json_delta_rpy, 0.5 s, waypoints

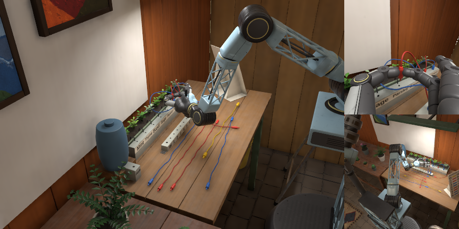R 849 88 984, 85 -53 -3, -53 -85 0, 5, tips 0 -17 157, 30 95 177, 0 11 159, -30 95 176. Base. Camera 168 1403 1750, 40 -76 -51, -90 -44 -3

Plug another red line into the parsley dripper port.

{"arm": {"position": {"x": 42.8, "y": -21.7, "z": -63.8}, "rotation": {"roll": -0.3, "pitch": -0.3, "yaw": 5.6}, "grip": 0.00, "thumb": {"thumb_x": 0.0, "thumb_y": 12.8, "thumb_z": -7.2}, "middle": {"middle_x": 0.0, "middle_y": -19.6, "middle_z": -12.4}}, "base": {"forward": 0.1, "left": 0.0, "turn_left": 0.0}}
